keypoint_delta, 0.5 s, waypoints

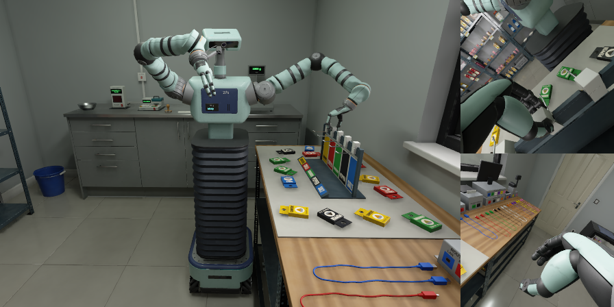R -59 107 937, 34 94 -3, -2 -2 -100, 34, tips 12 16 104, 18 63 105, 3 63 105. L 499 318 1284, -2 100 3, 100 2 4, 18, tips 13 -21 105, 19 -50 106, 3 -52 105. Base. Camera 538, 0 33 94, 100 0 0

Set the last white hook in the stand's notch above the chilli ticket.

R501500500t500500500i500500500m500500500 L501501500519501500480500499t500507500i500486499m500489500 B500500500
